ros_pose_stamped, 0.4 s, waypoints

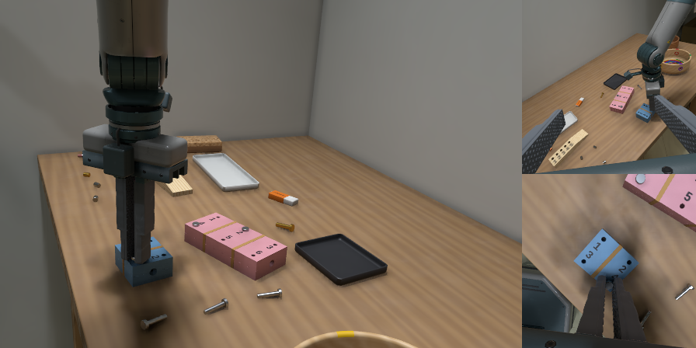R 518 -443 49, -1 0 -100, 0 -100 0, 11. L 602 -125 414, 20 -86 -47, -98 -19 -7, 128. Camera 11 -798 392, 89 32 -34, 36 -93 7
right_pose: {position: {x: 0.5176, y: -0.4431, z: 0.0495}, orientation: {x: 1.000, y: 0.000, z: -0.007, w: 0.001}}
right_gripper: {position: 0.0106}
left_pose: {position: {x: 0.6022, y: -0.1249, z: 0.4140}, orientation: {x: 0.649, y: -0.560, z: 0.416, w: 0.304}}
left_gripper: {position: 0.1280}

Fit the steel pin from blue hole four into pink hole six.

right_pose: {position: {x: 0.5169, y: -0.4435, z: 0.0860}, orientation: {x: 1.000, y: 0.000, z: -0.007, w: 0.002}}
right_gripper: {position: 0.0000}
left_pose: {position: {x: 0.6020, y: -0.1247, z: 0.4142}, orientation: {x: 0.649, y: -0.560, z: 0.416, w: 0.304}}
